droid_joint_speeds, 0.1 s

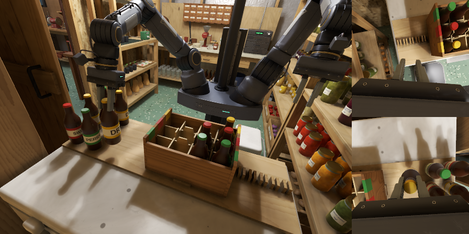R joints 25 37 31 74 -42 63 12, 602 -317 223, 25 0 -97, -1 -100 0, 26. L joints -13 -2 -13 110 -17 53 -12, 422 268 296, 33 -9 -94, -27 -96 0, 23. Torso joints 581. Base. Camera 979 64 500, -80 -28 -53, -36 93 5

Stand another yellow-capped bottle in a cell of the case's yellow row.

[-0.13, -0.49, 0.10, 0.35, 0.18, 0.19, 0.22, 1.00, 0.00, 0.00, 0.00, -0.01, 0.00, 0.00, 0.00, 0.79, -0.002, 0.000, 0.000, 0.00]
